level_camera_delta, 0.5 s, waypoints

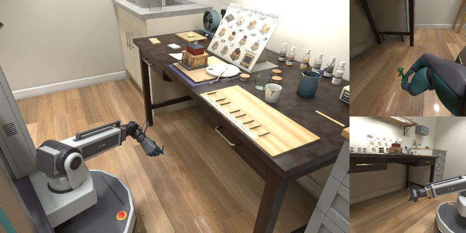R -104 995 1149, 59 76 26, 38 2 -92, 0, tips 15 34 122, 16 60 122, 7 33 75, -8 30 68, -17 31 60. Base. Camera 1267, -1 54 84, 100 2 0

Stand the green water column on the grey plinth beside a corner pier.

R500451500t501507497i501494499m500501503r499500502l500500503 B500500500
